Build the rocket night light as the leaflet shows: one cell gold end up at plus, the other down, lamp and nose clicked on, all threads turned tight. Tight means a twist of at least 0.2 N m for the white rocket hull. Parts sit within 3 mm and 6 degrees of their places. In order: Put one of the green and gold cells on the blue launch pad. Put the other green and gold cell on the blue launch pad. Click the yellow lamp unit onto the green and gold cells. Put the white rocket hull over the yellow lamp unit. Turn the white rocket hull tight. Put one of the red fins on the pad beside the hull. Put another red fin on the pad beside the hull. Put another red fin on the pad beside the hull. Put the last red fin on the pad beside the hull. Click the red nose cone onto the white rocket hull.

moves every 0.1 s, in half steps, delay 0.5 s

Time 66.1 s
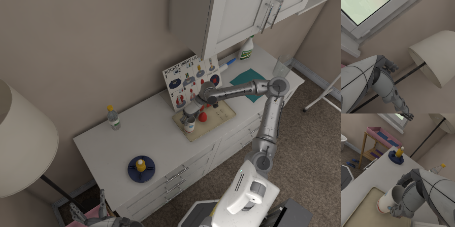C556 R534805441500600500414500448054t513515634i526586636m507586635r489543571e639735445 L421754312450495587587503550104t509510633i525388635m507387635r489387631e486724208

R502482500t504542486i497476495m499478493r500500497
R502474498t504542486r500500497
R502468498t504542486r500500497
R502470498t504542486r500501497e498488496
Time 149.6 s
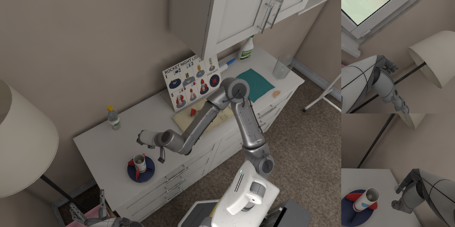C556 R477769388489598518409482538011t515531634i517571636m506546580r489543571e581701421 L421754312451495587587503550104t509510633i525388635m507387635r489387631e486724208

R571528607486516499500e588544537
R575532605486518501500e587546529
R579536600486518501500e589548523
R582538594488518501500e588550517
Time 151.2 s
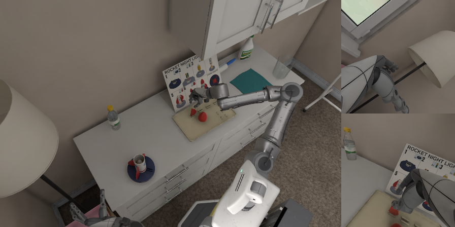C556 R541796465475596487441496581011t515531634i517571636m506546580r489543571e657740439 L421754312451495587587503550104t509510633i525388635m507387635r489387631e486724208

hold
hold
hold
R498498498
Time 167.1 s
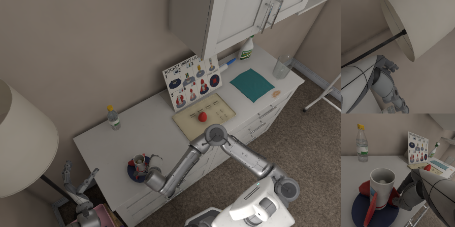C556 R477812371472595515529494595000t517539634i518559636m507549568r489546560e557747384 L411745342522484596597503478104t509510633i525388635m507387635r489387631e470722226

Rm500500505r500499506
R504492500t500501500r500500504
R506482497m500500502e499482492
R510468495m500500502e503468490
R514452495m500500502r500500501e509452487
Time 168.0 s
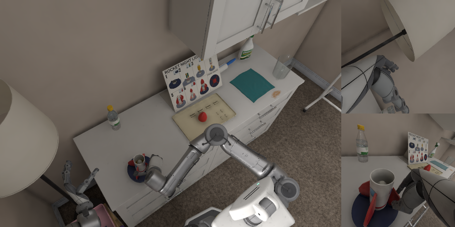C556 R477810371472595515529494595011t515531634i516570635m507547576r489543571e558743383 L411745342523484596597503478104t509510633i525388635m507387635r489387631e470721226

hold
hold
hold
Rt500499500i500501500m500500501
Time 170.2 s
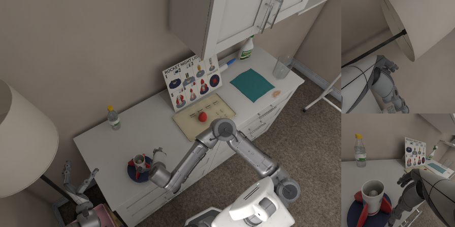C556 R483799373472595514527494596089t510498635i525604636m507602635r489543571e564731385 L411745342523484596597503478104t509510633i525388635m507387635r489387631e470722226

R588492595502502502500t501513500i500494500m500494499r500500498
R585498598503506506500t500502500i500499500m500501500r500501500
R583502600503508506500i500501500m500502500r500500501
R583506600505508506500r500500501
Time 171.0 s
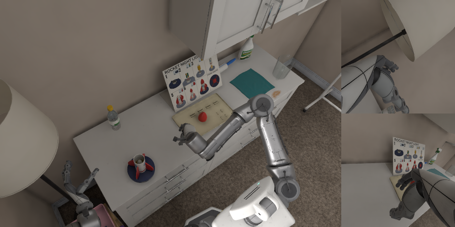C556 R523792411470595510519496598065t512511634i526592635m507592635r489544571e617728415 L411745342523484596597503478104t509510633i525388635m507387635r489387631e470722226

R597530582501506514500e618540496
R594538577499504514500e612546490
R584550572499502514500e597550488
R565552560501502512500e571548491
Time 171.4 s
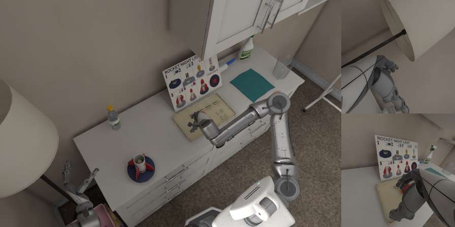C556 R538794430466593513525495597070t512508634i525594635m507594635r489544572e635733420 L411745342523484596597503478104t509510633i525388635m507387635r489387631e470722226

R541542542501502510500e542534494
R521526524
R509512509
hold
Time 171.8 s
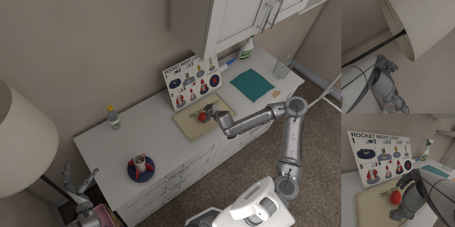C556 R558800448458590514529498596070t512508634i525594635m507594635r489544571e660742419 L411745342523484596597503478104t509510633i525388635m507387635r489387631e470722226

hold
hold
hold
hold
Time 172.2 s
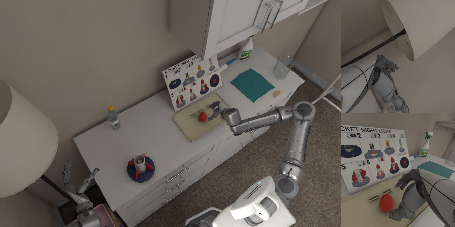C556 R567809458452587515529500596070t512508634i525594635m507594635r489544571e671749417 L411745343523484596597503478104t509510633i525388635m507387635r489387631e469722226

R500496498
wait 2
R502500500
hold
R500504500
R496512502
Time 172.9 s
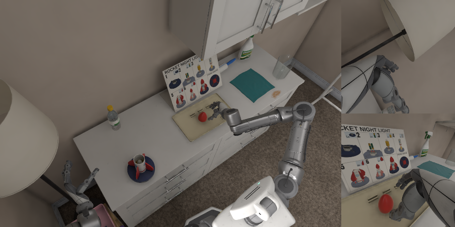C556 R567810458452587515530500596070t512508634i525594635m507594635r489544571e671750417 L411745342523484596597503478104t509510633i525388635m507387635r489387631e470722226

R490524503
R483536506
R479544506
R477546508
R479542506
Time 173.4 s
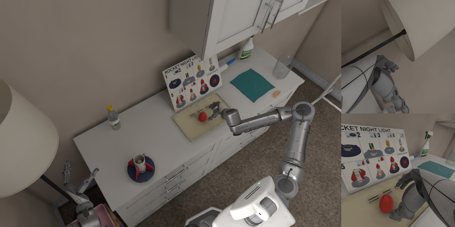C556 R566810458452587515530500596070t512508634i525594635m507594635r489544571e670750418 L411745342522484596597503478104t509510633i525388635m507387635r489387631e470722226

R482532504e473518511
R488524503500500502500t501504500i500497500m500497500
R494514503t501506500i500495500m500495500
R498508500i500495500
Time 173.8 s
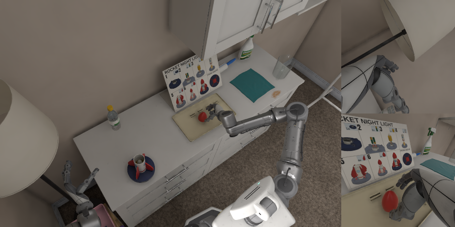C556 R562819460453587515530500596070t512508634i525594635m507594635r489544571e666755420 L411745342522484596597503478104t509510633i525388635m507387635r489387631e470722226

Rt501505500i500495500m500495500
Rt501504500i500495500m500495500
Rt501504500i500495500m500495500
Rt501504500i500495500m500495500
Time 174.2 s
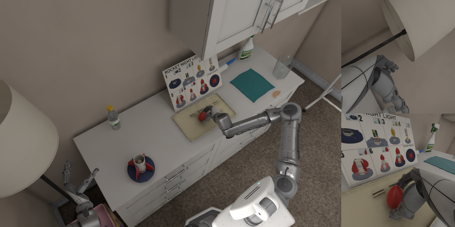C556 R558826461452587515530500596067t512509634i525592635m507593635r489544571e661759423 L411745342522484596597503478104t509510633i525388635m507387635r489387631e470722226

Rt500499500i500495500m500495500
Rt500503500i500498500m500499500
Rt501518497i499493499m500493498r500500498
R502496500t503533493i499488498m500488497r500500497
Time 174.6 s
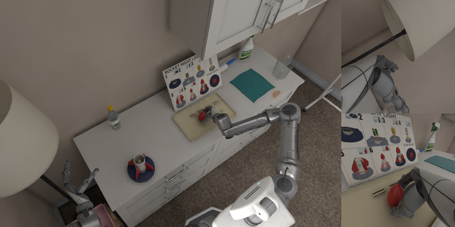C556 R558826461452586515530500596054t513515634i525586635m507586635r489544571e660760423 L411745342522484596597503478104t509510633i525388635m507387635r489387631e470722226

R502488500t503537490i499484496m499484495r500500497
R504478500t503535491i498483496r500500497
R504470498t503536490i498480496m499481495r500500497
R502470498t503536490r500500497
R502474500t503536490r500500497
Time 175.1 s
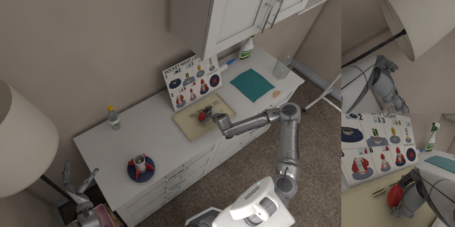C556 R558826461452586515530500596050t513516634i525582636m507583635r489544571e660760423 L411745342522484596597503478104t509510633i525388635m507387635r489387631e470722226

R502482500t503537490i498481496r500501497
Rt503537490r500501497
Rt503537490m500483495r500501497
Rt503537490r500501498
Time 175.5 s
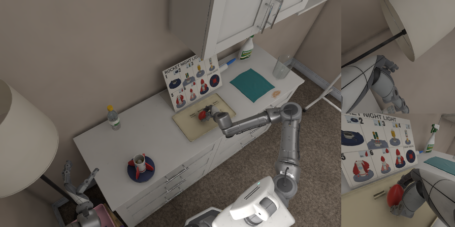C556 R558822461452586515529500596048t513518634i526582635m506583635r489544566e661757422 L411745342522484596597503478104t509510633i525388635m507387635r489387631e470722226

Rt503537490
Rt503537490r500502499
R504498500t503537490
Rt503537490
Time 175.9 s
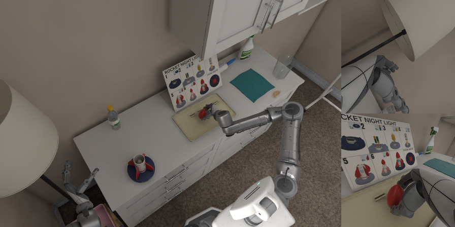C556 R558819461452586515530500596048t513518634i526581635m507582635r489545563e661756422 L411745342522484596597503478104t509510633i525388635m507387635r489387631e470722226

Rt503537489
Rt503537489
Rt503537490
Rt503537490
R502498498t503537490
R497490492t503537490
R488478485500498500500t503537490
R468464467502496498500t503537490e466472504
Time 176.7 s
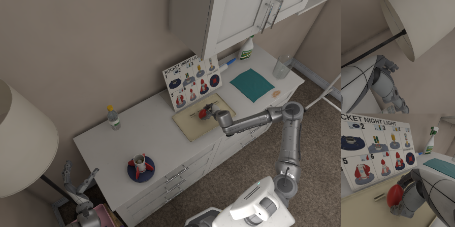C556 R558819461452586515530500596048t513518634i526581635m507582635r489547560e661756422 L411745342522484596597503478104t509510633i525388635m507387635r489387631e470722226

R449452451504494496500t503537490
R431450435506492495500t503537489
R420456426506492495500t503537489e414474509
R415462420506492495500t503537490e404472506
R413464419506490495500t503537490e401472500
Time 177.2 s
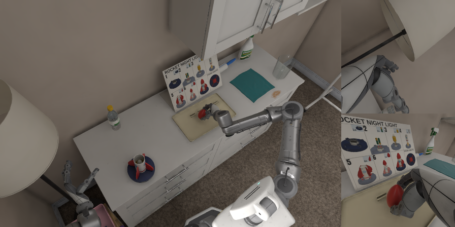C556 R555815458452587514528500596048t513518634i526581635m507582635r489547560e659753422 L411745342522484596597503478104t509510633i525388635m507387635r489387631e470722226

R415462418506488497500t503537490e403474494
R417460420504488498500t503537490e404472488
R419458420502488500500t503537489e410472483
R419456420500486500500t503537489e415472479
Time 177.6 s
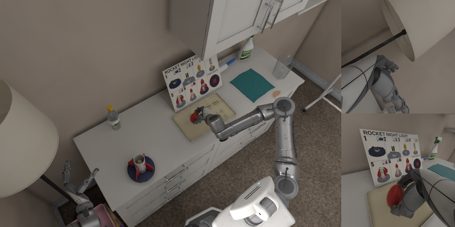C556 R540807445454587515523495597048t513518634i526581635m507582635r489547560e647749424 L411745342522484596597503478104t509510633i525388635m507387635r489387631e470722226

R419456422500486500500t503537490e417474474
R419458420500486502500t503537490e417478470
R419460420498484502500t503537490e420480466
R419460420496484502500t503537489e424482464
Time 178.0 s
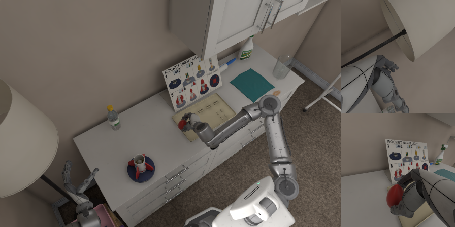C556 R519798426455588514514491599048t513518634i526581635m507582635r489547560e621741422 L411745342522484596597503478104t509510633i525388635m507387635r489387631e470722226

R419462420496482502500t503537489e426484461
R419464420496482502500t503537490e427488459
R417468418494482503500t503537490e427494457
R417474418492482503500t503537490e429500457
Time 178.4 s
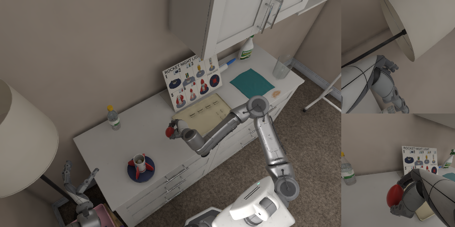C556 R503790411454588510505491599048t513518634i526581635m507582635r489547560e608736417 L411745342522484596597503478104t509510633i525388635m507387635r489387631e470722226

R422488424494482503500t503537489e431508459
R430504429494482503500t503537489e436516460
R448518447496486502500t503537490
R466526465498492502500t503537490
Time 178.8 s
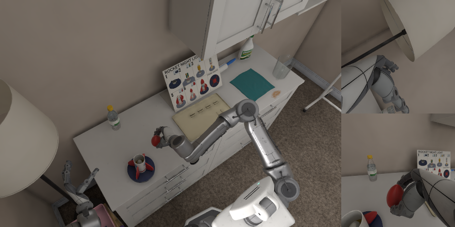C556 R485783393453588501493495600048t513518634i526581635m507582635r489547560e592732409 L411745342522484596597503478104t509510633i525388635m507387635r489387631e470722226

R486524485t503537490
R500516496t503537489
R504506500t503537489
Rt503537489
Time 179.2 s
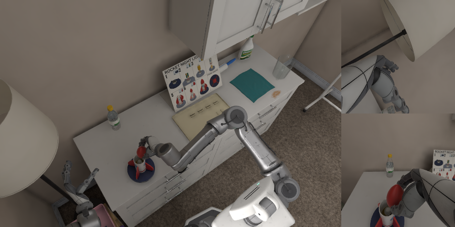C556 R468782376453588491480499598048t513518634i526581635m507582635r489547560e578733399 L411745342522484596597503478104t509510633i525388635m507387635r489387631e470722226

Rt503537490
Rt503537490
Rt503537490
R504500502t503537489
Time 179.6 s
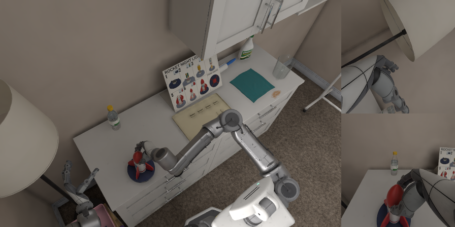C556 R465787373453587490478499598048t513518634i526581635m507582635r489547560e573737397 L411745342522484596597503478104t509510633i525388635m507387635r489387631e470722226

R504502502t503537489
R502506500t503537490
R502508500t503537490
R502510500t503537490
R504512500t503537489
R504510498t503537489
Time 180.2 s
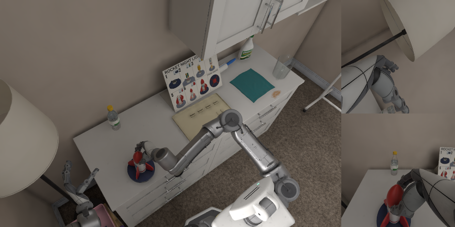C556 R465787374452587490478499598048t513518634i526581635m507582635r489547560e573737398 L411745342522484596597503478104t509510633i525388635m507387635r489387631e470722226

R504508498t503537489
R502506500t503537490
R502508500t503537490
R502512500t503537490
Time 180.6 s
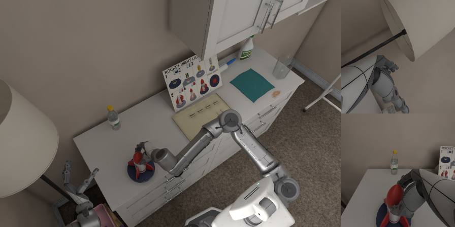C556 R465789374452587490478499598048t513518634i526581635m507582635r489547560e573738398 L411745342522484596597503478104t509510633i525388635m507387635r489387631e470722226

R502516500t503537490
R502518500t503537490
R502520500t503537490
R502520500t504537490
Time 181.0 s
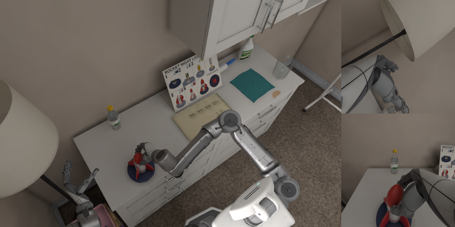C556 R465791374452587490478499598047t513518634i526582635m507583635r489547560e572740398 L411745342523484596597503478104t509510633i525388635m507387635r489387631e470722226

Rt503537490
Rt503536490
Rt503536490
Rt503536490
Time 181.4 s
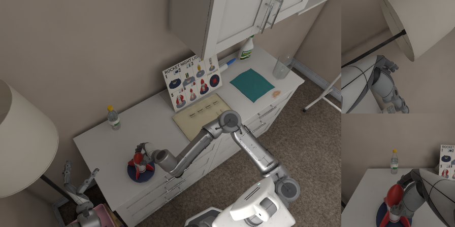C556 R465791374452587490478499598047t513518634i526582635m508583635r489547560e572740399 L411745342523484596597503478104t509510633i525388635m507387635r489387631e470722226

Rt503536490
Rt503536490
R502514500t503536490
R502508500t503536490e498498496
R502502500t503536490e498496496
R502496500t503530493i498485497m499486496e498496496
R502496500500502500500t501512498i499494499m500494499e495498494
R504496498500504502500t500499500i501500500m501500500
Ri500501500m500501500
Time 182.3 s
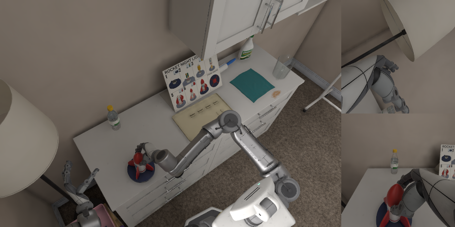C556 R465791374452587490478499598047t513518634i526582636m508583635r489547560e572741399 L411745342522484596597503478104t509510633i525388635m507387635r489387631e469722226

R504498498502502500500i500501500m500501500
Rt500500499i500501500
R502498500t500498500i500502500m500502500
Rt499494500i500506500m500506500r500499503
